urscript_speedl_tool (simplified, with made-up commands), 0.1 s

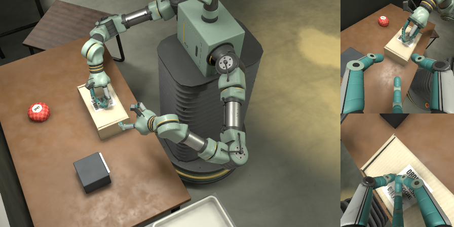R -290 1448 1021, 13 83 -54, -65 48 59, 2, tips 0 -14 145, 3 0 145, -8 8 144. L -155 1334 865, -62 60 50, 18 -51 84, 70, tips 0 43 147, 37 -21 146, -37 -21 147. Base. Camera 1553, 0 83 56, 100 0 0

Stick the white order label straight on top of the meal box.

right: speedl(in_tool([-0.027, -0.033, -0.043, 0.00, 0.00, 0.00]), a=5)
right: rq_move(251)
right: set_thumb([0.000, 0.000, 0.000])
right: set_index([0.000, 0.000, 0.000])
right: set_middle([0.000, 0.000, 0.000])
left: speedl(in_tool([0.000, 0.004, 0.001, 0.00, 0.00, 0.00]), a=5)
left: rq_move(130)
left: set_thumb([0.000, 0.000, 0.000])
left: set_index([0.000, 0.000, 0.000])
left: set_middle([0.000, 0.000, 0.000])
set_base([0.000, 0.000, 0.00])
